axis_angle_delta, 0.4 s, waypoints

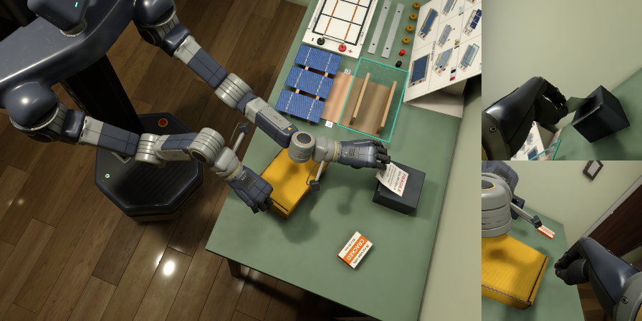R 648 33 938, 25 11 -96, 97 0 25, 0, tips 14 39 124, 21 48 125, 4 50 125, -13 51 121, -28 53 109. L 836 318 931, 56 54 -63, -64 -20 -75, 0, tips 15 -41 123, 21 -53 125, 4 -53 124, -12 -49 121, -28 -52 110. Base. Camera 804 -241 1967, -25 28 -93, 76 65 -1

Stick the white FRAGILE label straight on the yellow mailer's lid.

right position: 0.1 0.5 -0.4; rotation: 0.06 -0.42 -0.90 0.1; thumb: 0.0 0.4 -0.1; index: 0.0 0.1 0.0; middle: 0.0 0.0 0.0; ring: 0.0 0.0 0.0; little: 0.0 0.0 0.0
left position: -1.7 -1.1 4.5; rotation: -0.02 0.02 -1.00 5.7; thumb: 0.0 -0.2 -0.1; index: 0.0 0.2 -0.1; middle: 0.0 0.1 0.0; ring: 0.0 -0.1 0.1; little: 0.0 0.0 0.0
